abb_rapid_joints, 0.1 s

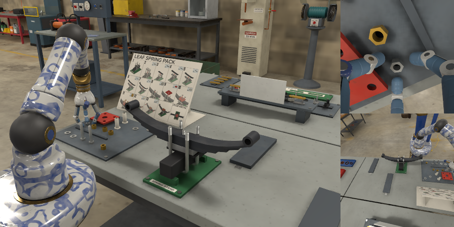R joints -23 47 25 83 -22 55 -64, 479 340 884, 0 -1 -100, -47 88 0, 40, tips 0 -28 147, 24 14 147, -24 14 147. Torso joints 528. Base. Camera -307 -749 1441, 73 57 -38, 61 -79 -2
MoveAbsJ [-23.3,47.1,24.8,82.7,-22.1,55.5,-64.2], vmax, fine, tool0;
g_MoveTo 40.0;
Set_thumb [0.0,-28.1,146.5];
Set_index [24.3,13.9,146.8];
Set_middle [-24.1,13.9,146.5];
Set_torso [528.0];
Set_base [0.0,0.0,0.0];

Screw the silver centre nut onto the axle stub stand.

MoveAbsJ [-23.4,47.2,24.7,82.7,-22.2,55.5,-64.2], vmax, fine, tool0;
g_MoveTo 30.2;
Set_thumb [0.0,-22.9,146.5];
Set_index [19.3,11.0,146.8];
Set_middle [-20.1,11.9,146.5];
Set_base [0.0,0.1,0.0];
